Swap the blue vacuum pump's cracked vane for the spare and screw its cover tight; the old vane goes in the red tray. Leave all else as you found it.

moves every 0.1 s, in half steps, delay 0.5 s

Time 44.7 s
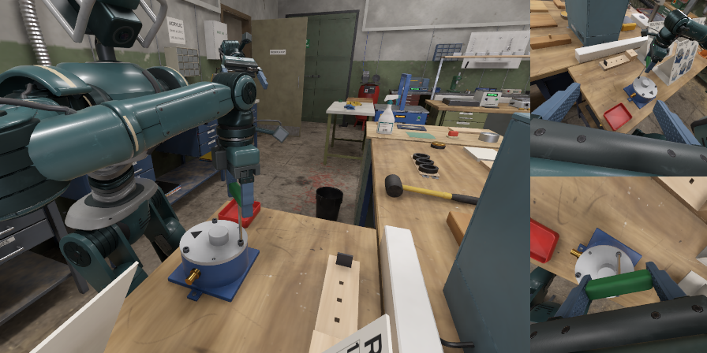C525 R490568357500600500533500406079e443524300 L487517455534551421410493456110e448545545

R500500500500602500500
R500500500500602500500
R497500499500604500500
R497502499500600500500
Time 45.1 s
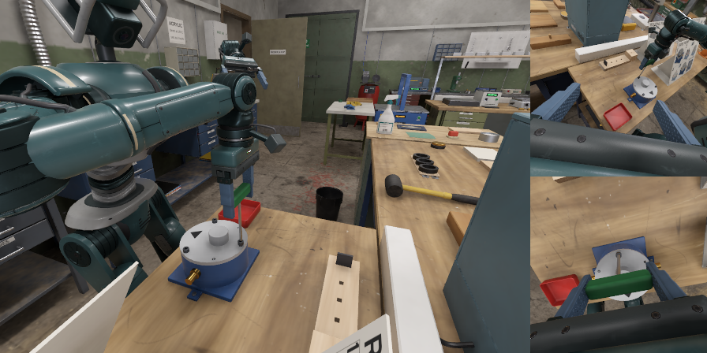C525 R490568357500600500458500409079e443524300 L487517455534551421410493456110e448545545

R500508500500576500500e497494497
R500514500500550500500e497496497
R500510500500526500500e500502500
hold
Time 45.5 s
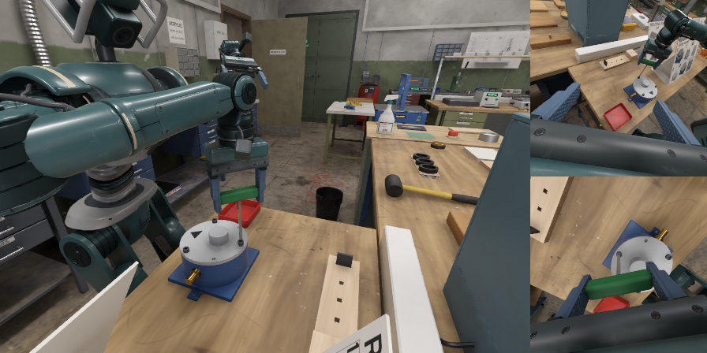C525 R490568357500600500407500464079e443523300 L487517455534551421410493456110e448545545

R500502500
hold
R500502500500492500500
R500502500500456500500
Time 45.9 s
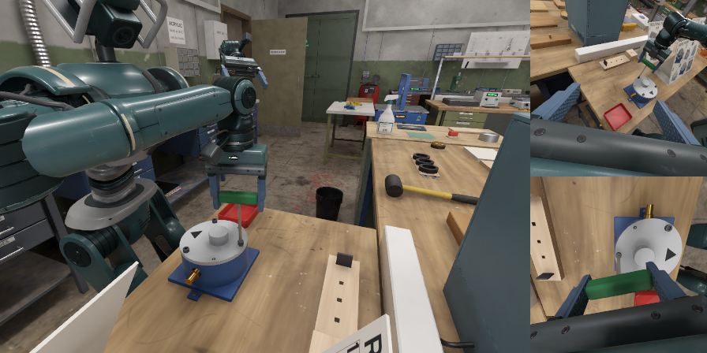C525 R490570357500600500401500514080e442523300 L487517455534551421410493456110e448545545

R500502500500416500500
R502502499500398500500
R502502499500394500500
R501502502500392500500
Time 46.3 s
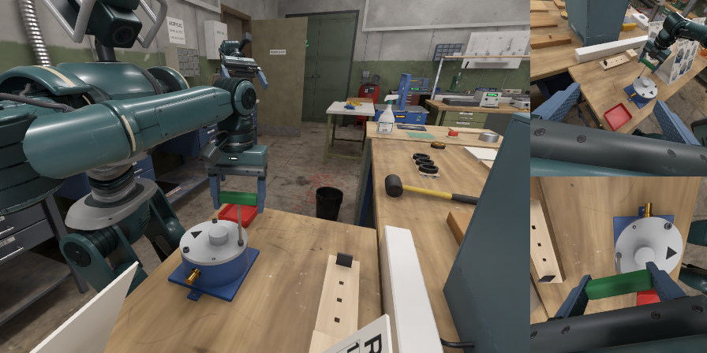C525 R490570357500600500401500514079e442523300 L487517455534551421410493456110e448545545

R501502502500392500500
R501502502500394500500e500500500
R501502502500394500500
R501502502500392500500
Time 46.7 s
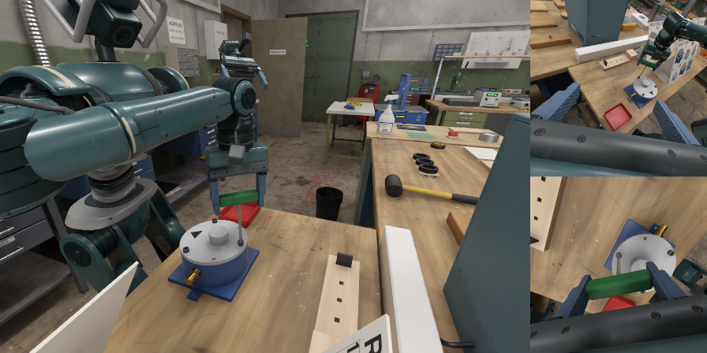C525 R490570357500600500410500456079e442524300 L487517455534551421410493456110e448545545

R501502502500394500500
R501502502500394500500
R501502502500394500500e501500502
R500502500501394502500
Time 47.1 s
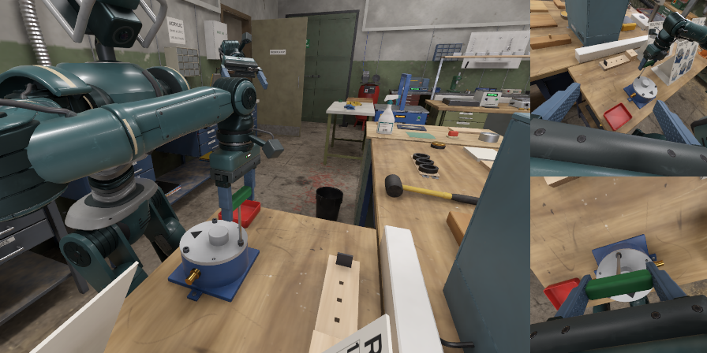C525 R490570357500600500469500405079e443525300 L487517455534551421410493456110e448545545

R500502500501394502500
R500502500500394500500
R500502500500394500500e498498501
R500502500500394500500
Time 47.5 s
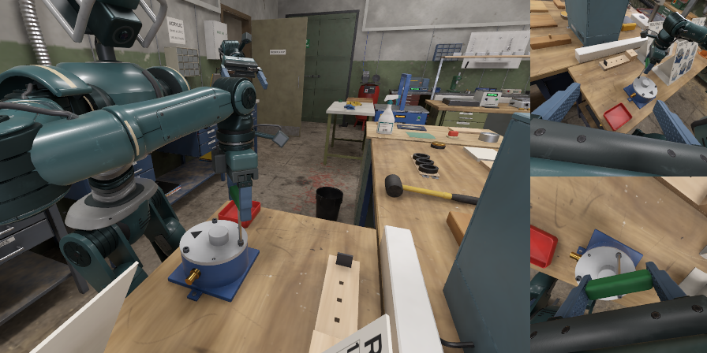C525 R490570357500600500546500411079e443525300 L487517455534551421410493456110e448545545

R500502500500394500500
R500502500500394500500
R500502500501394502500
R500502500501394502500
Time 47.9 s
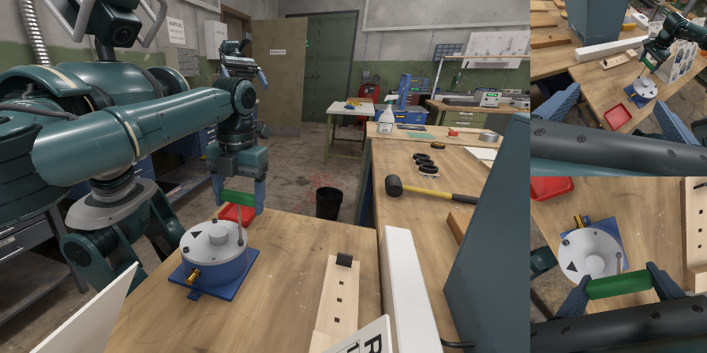C525 R490570357500600500595500470079e443526300 L487517455534551421410493456110e448545545

R500502500500394500500e502498499
R500502500500394500500
R500502500500394500500
R500502500500394500500
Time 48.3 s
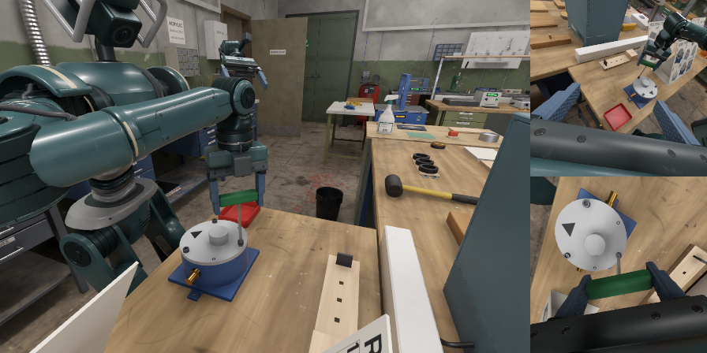C525 R489570357500600500588500547079e443526300 L487517455534551421410493456110e448545545

R500502500500394500500
R502502499499394503500
R502502499499402503500e503498501
R500502500500440500500
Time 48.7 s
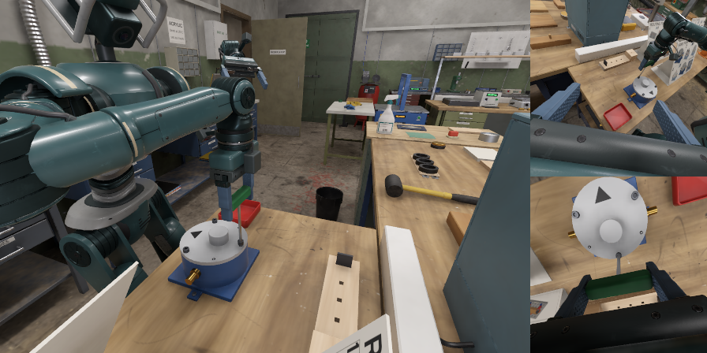C525 R489570357500600500529500596079e443526300 L487517455534551421410493456110e448545545

R499502498500478500500
R500502500500496500500
hold
R500500500500502500500
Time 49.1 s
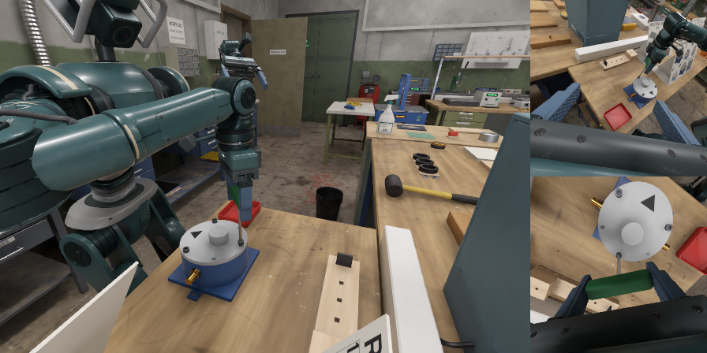C525 R490570357500600500452500588079e443527300 L487517455534551421410493456110e448545545

R500492500500508500500
R500482500500522500500
R498478501500556500500
R499482503500588500500
R499484503499600498500
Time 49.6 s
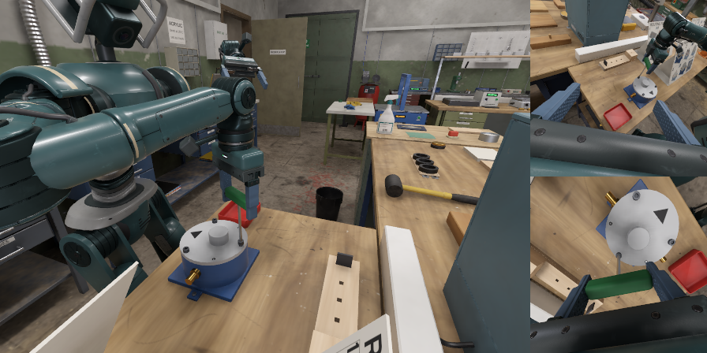C525 R490570357500600500437500578079e443526300 L487517455534551421410493456110e448545545

R499486503499602498500e500486500
R497486503502604499500e501486502
R497486503502604499500e501488502
R495488509500604500500e503490503
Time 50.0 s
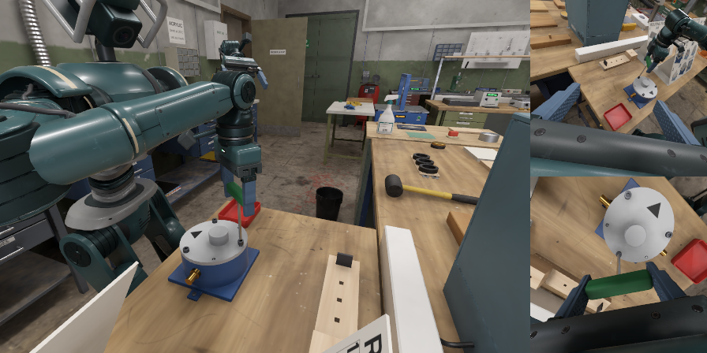C525 R489567357500600500455500589079e443525300 L487517455534551421410493456110e448545545

R489492516500604500500e503488503
R486494519502604499500e504490505
R485494520502606499500
R485496520500606500500
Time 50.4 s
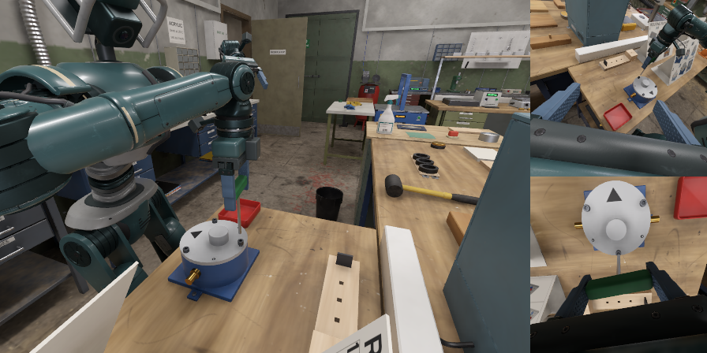C525 R489564358500600500529500596079e443523300 L487517455534551421410493456110e448545545

R483496521500604500500
R483496521500604500500
R483498521499604498500
R485500520499604498500e504484505
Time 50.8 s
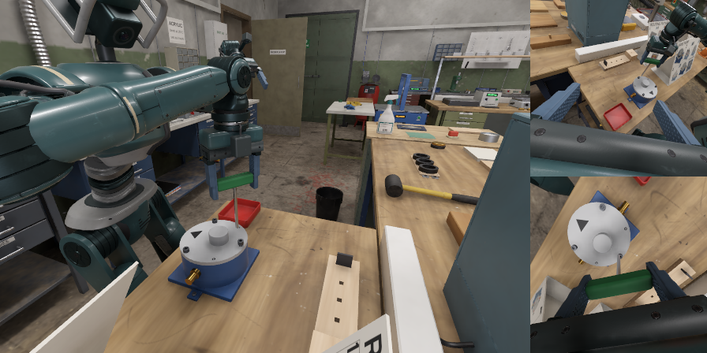C525 R487562361500600500588500548079e444521301 L487517455534551421410492456110e448545545

R486500519502604499500
R486498519502606499500
R485498520500606500500
R484500518500604500500
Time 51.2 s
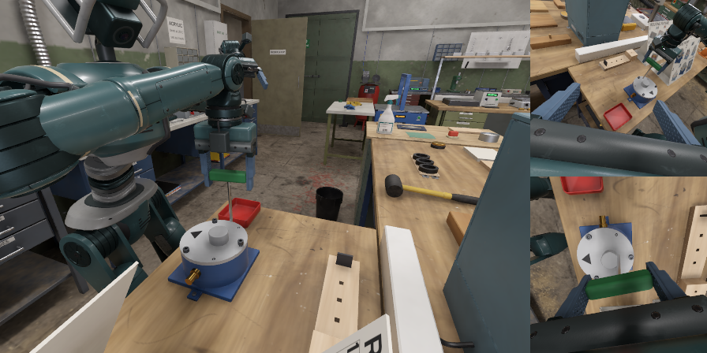C525 R483561366500600500593500462079e446519303 L487517455534551421410493456110e448545545

R486500517500604500500
R488500514500604500500e504486505
R491500510500604500500e502484504
R492500508502606499500e500486504
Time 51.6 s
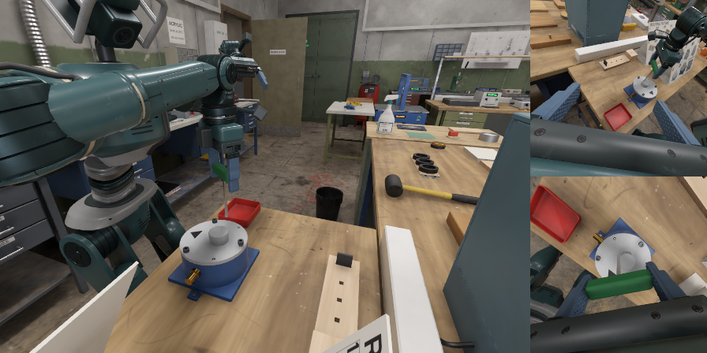C525 R480561370500600500548500412079e446517303 L487517455534551421410493456110e448545545

R492500508500606500500e499484503
R492498508499604498500
R492500508499596498500
R495500504500562500500
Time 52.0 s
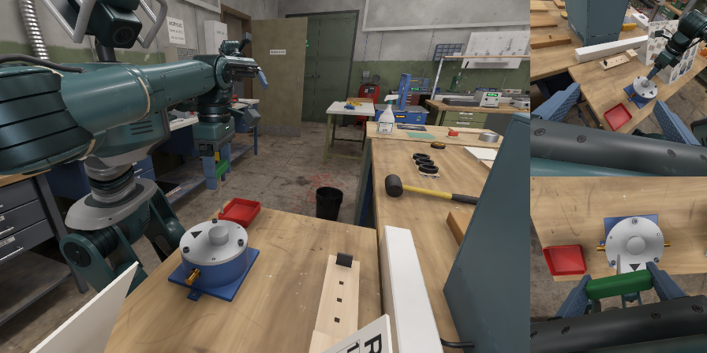C525 R477561373500600500472500404079e448514305 L487517455534551421410492456110e448545545

hold
hold
hold
R492510508500506500500
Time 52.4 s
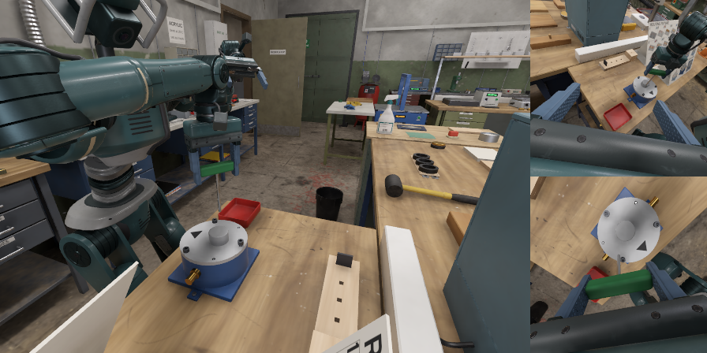C525 R476561375500600500412500452079e448511306 L487517455534551421410493456110e448545545

R485522515502512499500
R481530517
R484530513500502500500
R490524511
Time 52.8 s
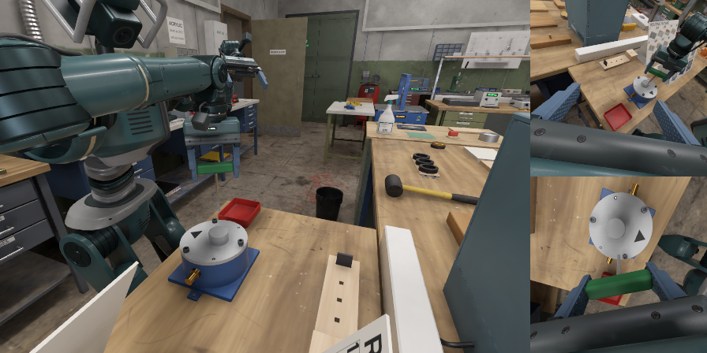C525 R475561376500600500403500477079e448510306 L487517455534551421410493456110e448545545

R494518507
R496518502
R500518500
R500510500
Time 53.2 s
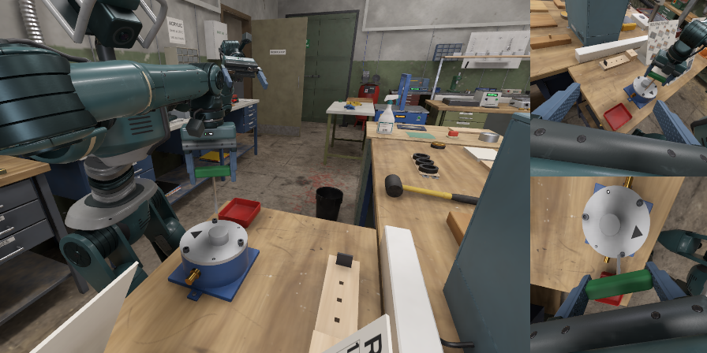C525 R473565378500600500402500482079e449512307 L487517455534551421410493456110e448545545

hold
hold
R500502500500454500500
R500502500501408502500
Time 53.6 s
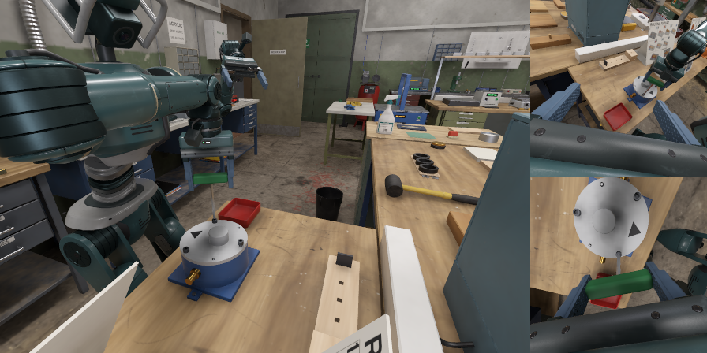C525 R471570380500600500402500482079e451514308 L487517455534551421410493456110e448545545

R503502501501390502500e502508499
R501502502500388500500
R501502502500388500500
R501502502500388500500
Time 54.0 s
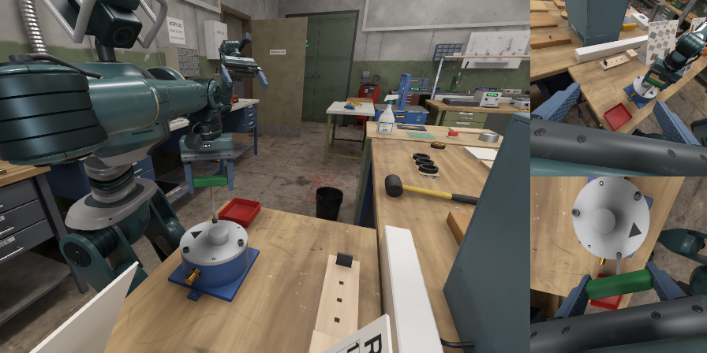C525 R471571380500600500402500483080e451514308 L487517455534551421410493456110e448545545

R501502502501388502500e500504500
R501502502500388500500
R501502502500388500500
R500502500501388502500
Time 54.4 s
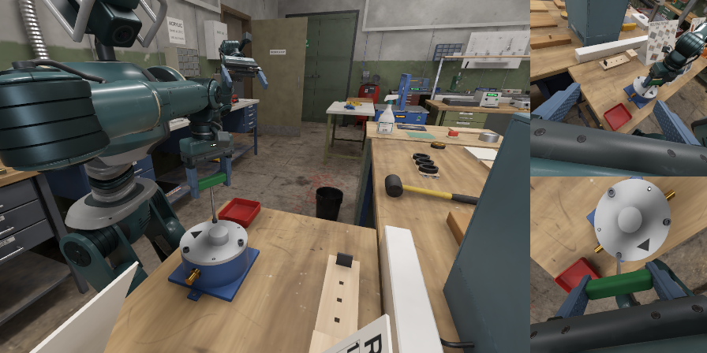C525 R471571380500600500448500414079e451516308 L487517455534551421410493456110e448545545

R500502500501388502500
R500502500500388500500e499506498
R500502500500388500500
R500502500501388502500
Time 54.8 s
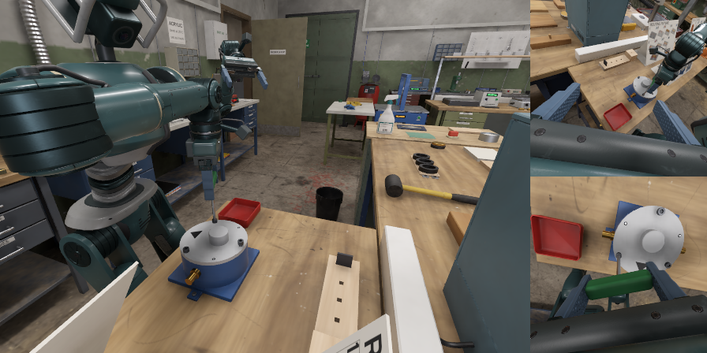C525 R471571380500600500519500402079e452517308 L487517455534551421410493456110e448545545

R500502500501388502500
R500502500500388500500e500506500
R500502500500390500500
R500502500500390500500
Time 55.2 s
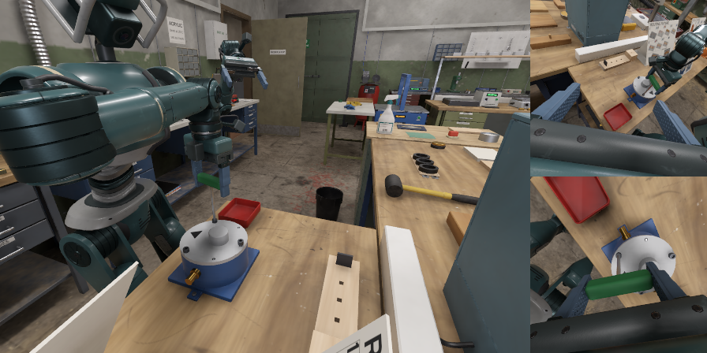C525 R471571380500600500586500448079e452519308 L487517455534551421410493456110e448545545

R500502500501388502500
R500502500501388502500e499506498
R500502500500388500500
R500502500500388500500
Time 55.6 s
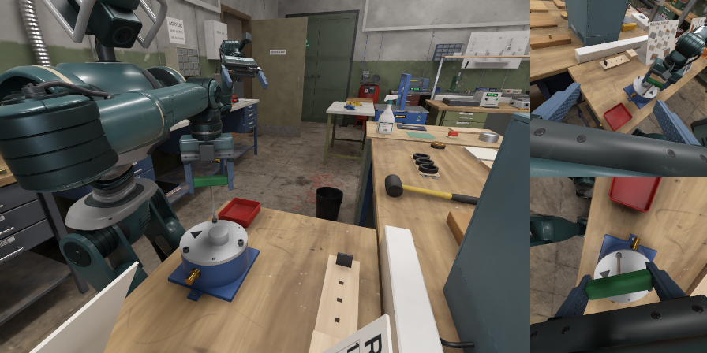C525 R471571380500600500596500529079e452521308 L487517455534551421410493456110e448545545

R500502500500388500500
R500502500500388500500e498500501
R501502502500390500500
R503502501501398502500
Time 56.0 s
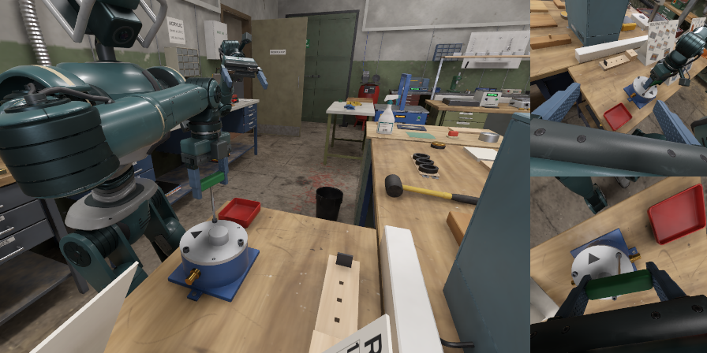C525 R471571380500600500543500590079e452522307 L487517455534551421410493456110e448545545

R503502501501434502500
hold
hold
hold
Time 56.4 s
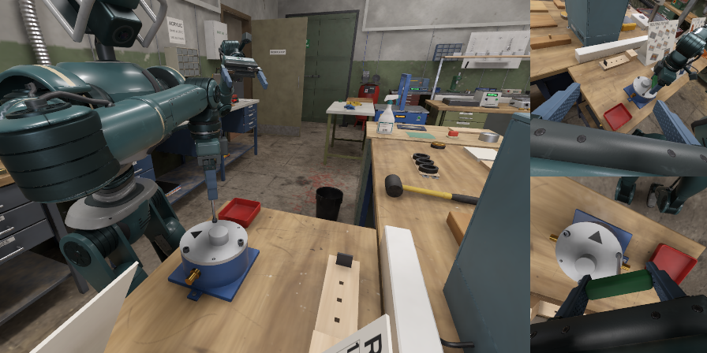C525 R471571380500600500461500592079e452523307 L487517455534551421410493456110e448545545

R500494500501516497500
R500488500501538497500
R500488500502570499500
R500494500500596500500
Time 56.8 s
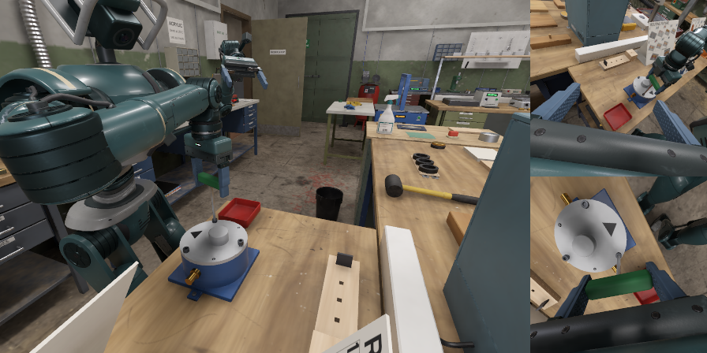C525 R471571380500600500422500563079e452524308 L487517455534551421410493456110e448545545

R500498500500606500500e501488502
R500498500500604500500
R500500500502602499500
R500500500502602499500
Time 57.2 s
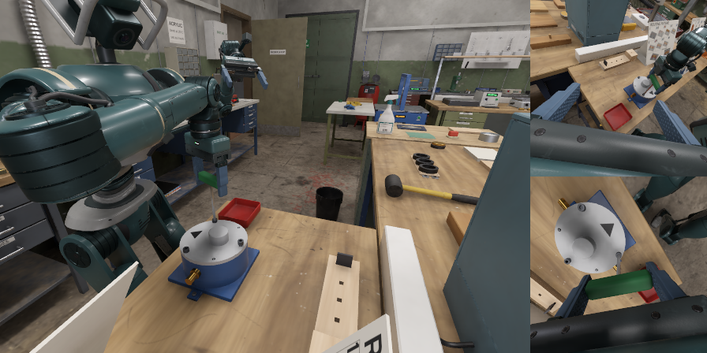C525 R471570380500600500431500572079e452523307 L487517455534551421410493456110e448545545

R500500500500602500500e499490498
R499500503500602500500
R501500502500602500500
R500500500500602500500e498488501
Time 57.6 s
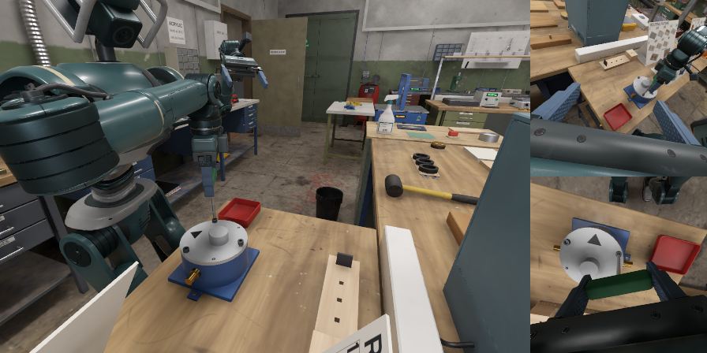C525 R471569380500600500498500600079e452521307 L487517455534551421410493456110e448545545

R500498500500602500500
R500498500501602497500
R500500500501604497500
R500500500500604500500
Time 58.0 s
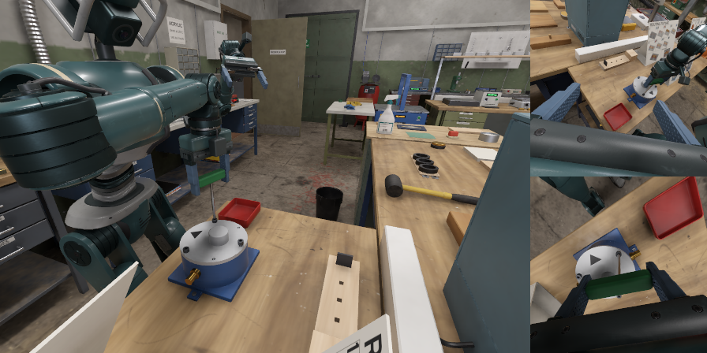C525 R471569380500600500568500573079e452520307 L487517455534551421410493456110e447545545

R503500501500602500500e501488502
R503500501500602500500
R500500500500602500500
R499498498502602499500
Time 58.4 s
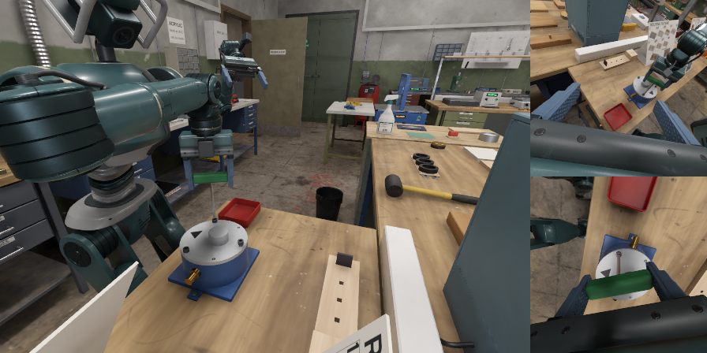C525 R471569380500600500600500506079e451518307 L487517455534551421410493456110e448545545

R499498498501602497500e496488500
R500500500500602500500
R500500500500602500500
R500500500500602500500
